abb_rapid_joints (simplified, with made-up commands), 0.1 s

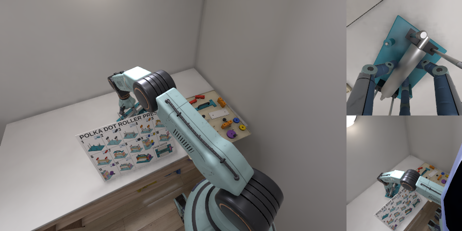R joints -17 61 55 -1 62 -13, 605 194 46, -7 0 -100, 86 50 -6, 42, tips 0 -24 146, 25 21 148, -25 18 148. Torso joints 290. Base. Head -26 54. Camera 37 178 732, 52 -25 -81, -44 -90 0
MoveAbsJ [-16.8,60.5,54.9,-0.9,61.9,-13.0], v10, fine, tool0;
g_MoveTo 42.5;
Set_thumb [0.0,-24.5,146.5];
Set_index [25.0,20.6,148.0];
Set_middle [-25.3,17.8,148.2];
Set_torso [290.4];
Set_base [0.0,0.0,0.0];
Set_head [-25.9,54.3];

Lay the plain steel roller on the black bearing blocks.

MoveAbsJ [-16.8,60.7,54.9,-1.1,61.7,-12.9], v20, fine, tool0;
g_MoveTo 27.8;
Set_thumb [0.0,-6.7,138.3];
Set_index [20.8,11.6,146.1];
Set_middle [-16.6,4.3,143.6];
Set_base [-0.1,0.0,0.0];
